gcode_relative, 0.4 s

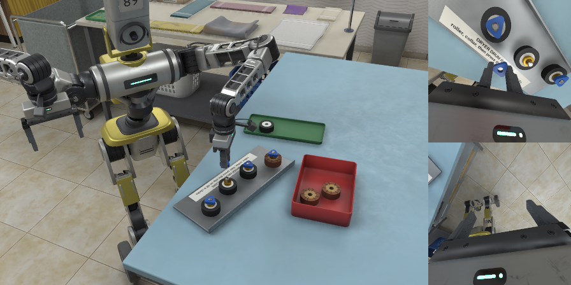R 345 -312 282, 0 0 -100, 0 -100 0, 110. L 437 147 84, 0 0 -100, 75 -66 0, 27. Base. Camera 1339 -310 891, -73 34 -59, 45 89 -5

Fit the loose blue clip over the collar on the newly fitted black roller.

T2 G91 G1 X50.4 Y-21.8 Z6.7 A0.0 B0.0 C0.0 S16.9
